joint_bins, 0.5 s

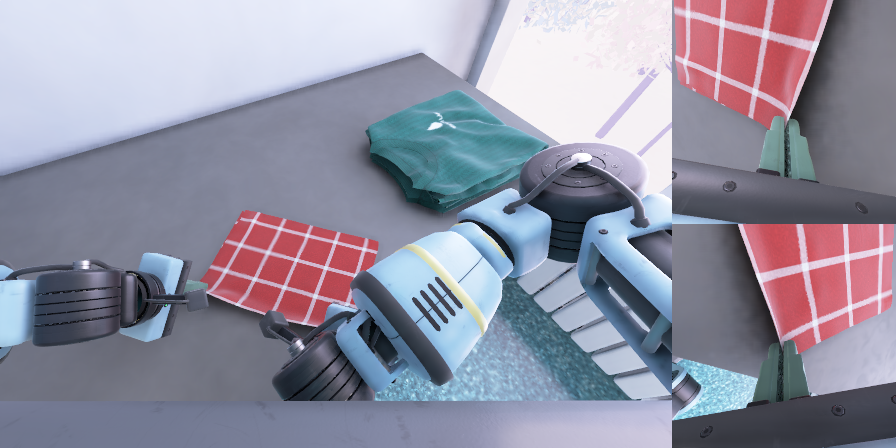R joints 108 4 -111 126 50 -102 52, 332 -15 775, 46 -13 -88, 85 -24 48, 2. L joints 104 67 -107 139 34 -62 -19, 408 240 774, 46 -14 -88, -84 24 -48, 2. Torso joints 370. Base. Head 0 54. Camera 200 0 1262, 58 0 -81, 0 -100 0

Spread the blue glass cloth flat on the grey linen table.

135 124 124 129 133 133 135 42 128 128 128 129 128 126 128 42 128 128 128 128 128 128
